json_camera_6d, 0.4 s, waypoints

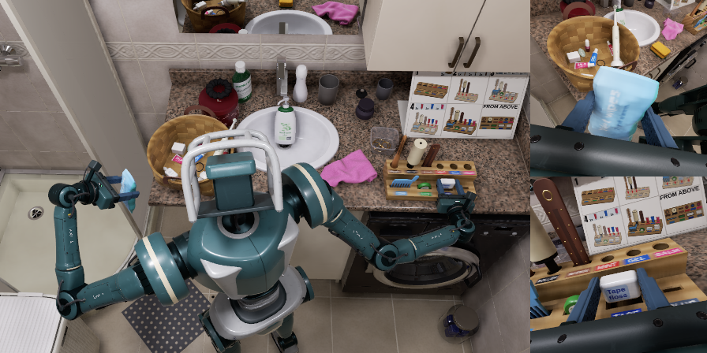R 638 24 1608, 5 -71 70, 100 3 -4, 51. L -417 32 1410, 61 -9 79, 64 64 -42, 61. Base. Camera 2327, -2 -54 -84
{"right": {"position": [0.638, 0.024, 1.608], "rotation": [-0.006, -0.699, -0.715, 0.999, 0.028, -0.036], "gripper": 0.051}, "left": {"position": [-0.417, 0.032, 1.410], "rotation": [0.468, -0.761, -0.450, 0.640, 0.642, -0.422], "gripper": 0.061}, "base": [0.000, 0.000, 0.000]}

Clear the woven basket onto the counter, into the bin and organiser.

{"right": {"position": [0.638, 0.030, 1.616], "rotation": [-0.006, -0.702, -0.712, 0.999, 0.031, -0.039], "gripper": 0.048}, "left": {"position": [-0.417, 0.032, 1.410], "rotation": [0.468, -0.761, -0.450, 0.640, 0.642, -0.422], "gripper": 0.059}, "base": [0.000, 0.000, 0.000]}
